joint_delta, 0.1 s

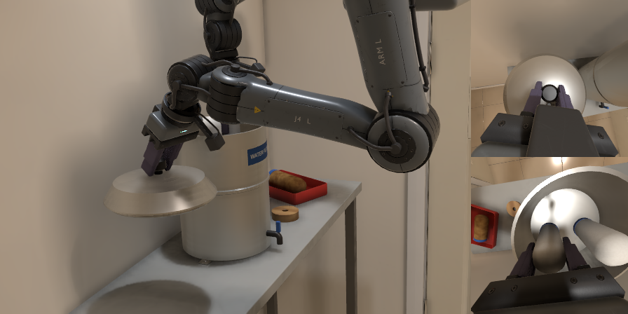R joints 80 35 -102 100 -74 -11 151, 451 -171 978, 0 0 -100, -5 100 0, 52. L joints -17 -9 -2 124 -10 -74 -10, 439 158 980, 54 -18 -82, -31 -95 0, 31. Torso joints 558. Base. Camera -231 1176 1323, 43 -86 -27, -90 -43 -6

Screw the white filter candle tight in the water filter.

R490503515500491493597515 L500500500501500500500469 B500500500
